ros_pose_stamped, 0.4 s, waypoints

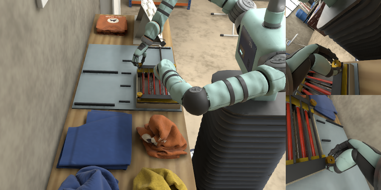R 527 -241 82, 1 0 -100, 78 62 0, 18, tips 10 22 104, 20 52 105, 5 52 105. L 346 -1 82, -1 0 -100, 78 62 -1, 18, tips 13 -25 104, 21 -55 105, 5 -55 105. Base. Camera 563 979 927, -4 -75 -66, -100 1 5
right_pose: {position: {x: 0.5273, y: -0.2407, z: 0.0819}, orientation: {x: 0.434, y: 0.901, z: 0.000, w: 0.003}}
right_gripper: {position: 0.0176}
right_thumb: {thumb_x: 0.0104, thumb_y: 0.0216, thumb_z: 0.1044}
right_index: {index_x: 0.0202, index_y: 0.0516, index_z: 0.1053}
right_middle: {middle_x: 0.0048, middle_y: 0.0519, middle_z: 0.1046}
left_pose: {position: {x: 0.3461, y: -0.0010, z: 0.0818}, orientation: {x: -0.436, y: -0.900, z: 0.001, w: 0.003}}
left_gripper: {position: 0.0180}
left_thumb: {thumb_x: 0.0131, thumb_y: -0.0247, thumb_z: 0.1043}
left_index: {index_x: 0.0206, index_y: -0.0550, index_z: 0.1053}
left_middle: {middle_x: 0.0052, middle_y: -0.0554, middle_z: 0.1046}
base: {forward: 0.0000, left: 0.0000, turn_left: 0.000}

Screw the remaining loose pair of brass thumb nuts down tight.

right_pose: {position: {x: 0.5264, y: -0.2403, z: 0.0826}, orientation: {x: 0.734, y: 0.679, z: 0.000, w: 0.002}}
right_gripper: {position: 0.0177}
right_thumb: {thumb_x: 0.0106, thumb_y: 0.0210, thumb_z: 0.1046}
right_index: {index_x: 0.0202, index_y: 0.0531, index_z: 0.1053}
right_middle: {middle_x: 0.0048, middle_y: 0.0528, middle_z: 0.1047}
left_pose: {position: {x: 0.3449, y: -0.0011, z: 0.0824}, orientation: {x: -0.733, y: -0.680, z: 0.004, w: 0.000}}
left_gripper: {position: 0.0183}
left_thumb: {thumb_x: 0.0131, thumb_y: -0.0233, thumb_z: 0.1044}
left_index: {index_x: 0.0210, index_y: -0.0561, index_z: 0.1054}
left_middle: {middle_x: 0.0052, middle_y: -0.0565, middle_z: 0.1046}
base: {forward: -0.0001, left: 0.0001, turn_left: 0.000}
